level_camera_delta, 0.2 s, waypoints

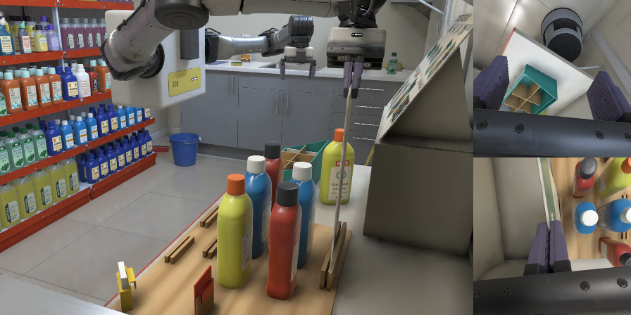R 199 109 697, -17 82 -55, -96 0 29, 2. L 222 193 1478, 0 100 0, 100 0 6, 94. Camera 461, 1 32 95, 100 -2 0

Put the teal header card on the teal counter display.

R497481531500477500498 L500500500
